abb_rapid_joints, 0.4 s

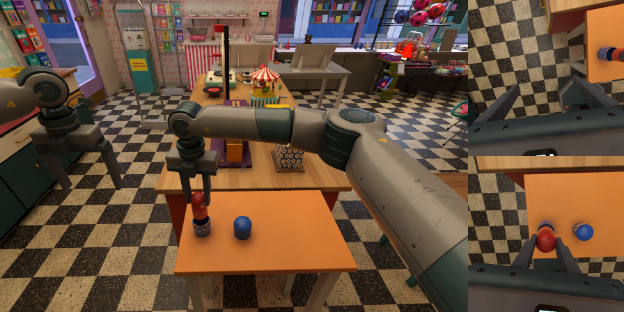R joints 92 2 -92 81 -88 89 -92, 600 106 147, 0 0 -100, -15 -99 0, 45. L joints 97 59 -85 104 -84 99 -134, 576 376 230, 0 0 -100, 0 -100 0, 128. Torso joints 686. Base. Camera 144 3 628, 82 0 -58, 0 -100 0
T_ROB_R: MoveAbsJ [91.9,1.8,-91.6,81.2,-88.4,88.8,-92.0], vmax, fine, tool0;
T_ROB_R: g_MoveTo 44.8;
T_ROB_L: MoveAbsJ [96.7,58.9,-85.1,104.3,-84.1,99.4,-134.0], vmax, fine, tool0;
T_ROB_L: g_MoveTo 128.0;
Set_torso [686.1];
Set_base [0.0,0.0,0.0];

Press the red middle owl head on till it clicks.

T_ROB_R: MoveAbsJ [90.9,1.7,-92.2,81.1,-89.3,87.9,-92.0], vmax, fine, tool0;
T_ROB_R: g_MoveTo 33.2;
